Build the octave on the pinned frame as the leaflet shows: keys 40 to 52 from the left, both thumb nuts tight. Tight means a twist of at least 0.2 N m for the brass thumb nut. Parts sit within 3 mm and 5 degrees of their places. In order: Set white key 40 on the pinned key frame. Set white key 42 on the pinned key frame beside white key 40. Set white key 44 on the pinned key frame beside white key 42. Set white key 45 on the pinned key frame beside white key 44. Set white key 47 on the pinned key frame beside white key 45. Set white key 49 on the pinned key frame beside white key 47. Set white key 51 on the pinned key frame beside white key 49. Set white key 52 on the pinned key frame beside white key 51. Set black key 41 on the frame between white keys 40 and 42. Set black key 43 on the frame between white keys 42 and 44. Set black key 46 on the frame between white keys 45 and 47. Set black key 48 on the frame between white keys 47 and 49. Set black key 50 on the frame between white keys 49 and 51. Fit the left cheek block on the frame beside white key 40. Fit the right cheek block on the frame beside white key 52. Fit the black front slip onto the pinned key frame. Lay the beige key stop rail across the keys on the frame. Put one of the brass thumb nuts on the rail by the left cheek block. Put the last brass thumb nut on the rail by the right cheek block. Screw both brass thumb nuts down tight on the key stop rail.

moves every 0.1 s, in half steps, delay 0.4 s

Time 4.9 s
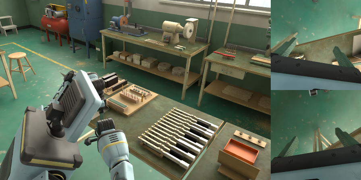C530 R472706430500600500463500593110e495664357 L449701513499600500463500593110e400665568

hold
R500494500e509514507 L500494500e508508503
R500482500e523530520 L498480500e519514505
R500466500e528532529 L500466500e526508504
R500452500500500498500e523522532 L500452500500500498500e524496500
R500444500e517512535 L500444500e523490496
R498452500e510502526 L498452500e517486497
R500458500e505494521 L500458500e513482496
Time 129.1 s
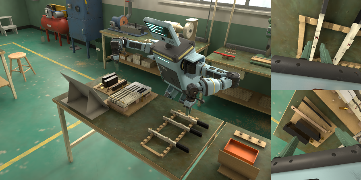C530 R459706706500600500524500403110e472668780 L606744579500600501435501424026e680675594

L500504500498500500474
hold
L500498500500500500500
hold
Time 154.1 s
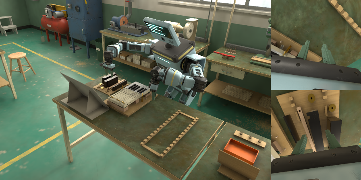C530 R442732712501600500422500562056e472676783 L544719594500600500482500402037e613673572

L512500490498488498500
L502500498
L500500500500500500500
hold
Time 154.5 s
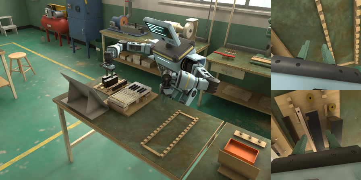C530 R442733712501600500423500564056e472677783 L559719581500600501529501404037e634675572

hold
R500506500500500502492
R500512500
R502520500
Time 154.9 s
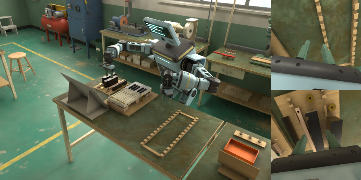C530 R441733712501600500423500563056e472677783 L561719580501600500534500406037e636675572

R502524500
R500526500
R498522500
R500514500
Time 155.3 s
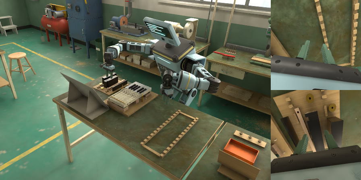C530 R441735712500600500423500563048e472677783 L561719580501600500534500406037e636675573

R500506500502498500460
R500500500500498500460
R500500500500500500460
R500500500500500500490
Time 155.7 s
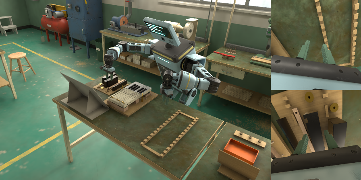C530 R442740712500600500423500563048e472679783 L561719580501600500534500406037e636675572

R500496500500500500490
R500484500500500500490
R502466498
R513436492500490500500 L500500500
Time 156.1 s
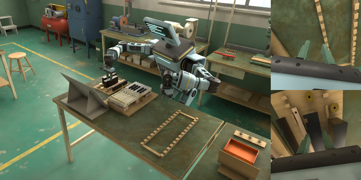C530 R442741712500600501422499563036e472679783 L561719580501600500534500406037e636675572

R529410484500474500500
R558398469500448500500e498458488
R586404455502422500500e496458475
R606426446502406500500e493468465
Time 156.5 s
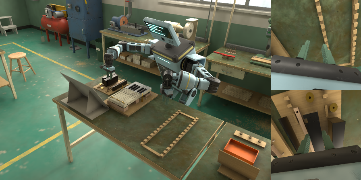C530 R442736712500600501422499562036e472678783 L561719580501600500534500406037e636675572

R615454441500398498500e493476456
R617480439500396498500
R615492437500396498500
R615504439502396498500
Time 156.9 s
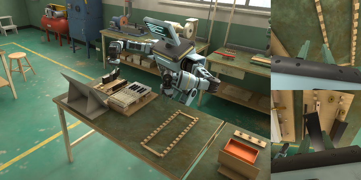C530 R456716704499600501402499522036e471671780 L561719580501600500534500406037e636675572

R615500439500396500500e495496416
R615500439500396500500e500492407 Le502500500
R615498439502396498500e508492396
R615494439500396498500e517494389
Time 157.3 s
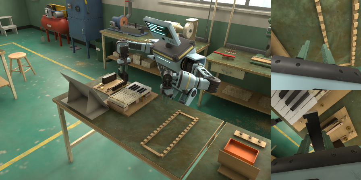C530 R481712691500600501415500447036e470667769 L561719580501600500534500406037e636674573

R615504441500396498500e524504388
R615500439500396500500e532500388
R613498441500398500500e542496389
R601498447500408500500
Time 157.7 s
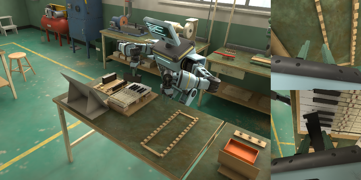C530 R506711678500600501477501403036e470666749 L561719580501600500534500406037e636674573

R584500456500422500500
R553500472500450498500
R527504486500476498500
R507516495498492500500
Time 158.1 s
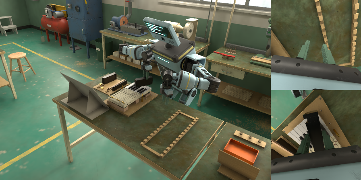C530 R530712665500600501551501414036e477666724 L561719580501600500534500406037e636674573

R500532500
R500550500
R500562500
R500564500
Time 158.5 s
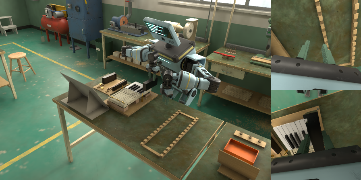C530 R541713660500600501576500435036e484667712 L561719580501600500534500406037e636674573

R500558500
R500544502
R500528502
hold
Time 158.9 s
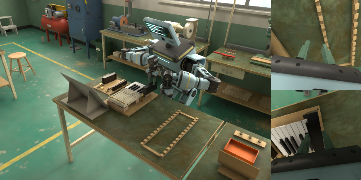C530 R541724660500600500576500435036e483673712 L561719580501600500534500406037e636674573

R500502500
hold
hold
R496500499500496500500
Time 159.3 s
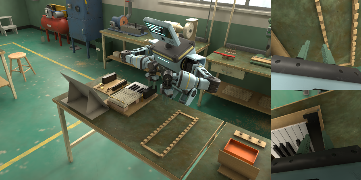C530 R541733660500600500576500435036e483679712 L561719580501600500534500406037e636674573

R494504501
R496512501500496500500
R500516500
R500518500
R500518500
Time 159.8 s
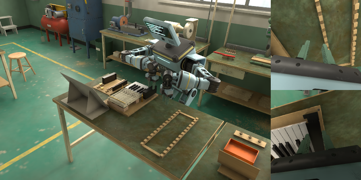C530 R540734660500600500577500436036e483679712 L561719580501600500534500406037e636674573

R500512500
hold
hold
R500504500500500500510
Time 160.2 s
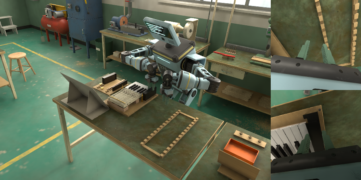C530 R540737661500600501578500437036e483681712 L561719580501600500534500406037e636674573

R500504500500500500508
hold
hold
R500496500
R498476502500502500500
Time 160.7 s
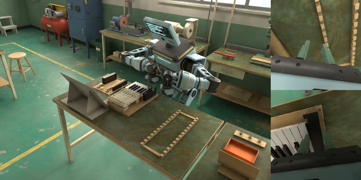C530 R540738661500600500578500437042e483682713 L561719580501600500534500406037e636674573

R491452507500508500500
R468446521500528500500
R441454537500552500500
R416474558500574500500e455480590
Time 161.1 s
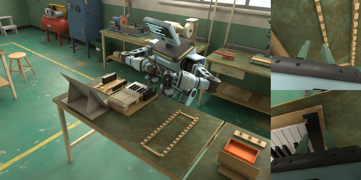C530 R540738661500600500578500437044e483682713 L561719580501600500534500406037e636674573

R396490569500590500500e451488616
R389500574500598500500e457496629
R389502576500600500512
R389500576502600500500
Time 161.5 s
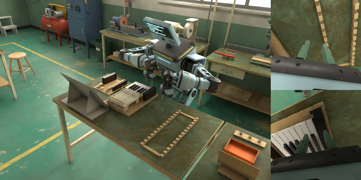C530 R533728665500600500563500422044e478677719 L561719580501600500534500406037e636674573

R387500575502600500500
R387500575500598500500
R387500575500598500500e511498611
R389500576502600500500e517494600
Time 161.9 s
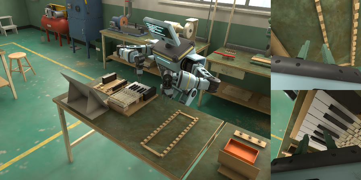C530 R510727680500600499498499400049e469675746 L561719580501600500534500406037e636674573

R389498574502600500500
R389500574500598502500
R387500575500598502500
R387500575502600500500
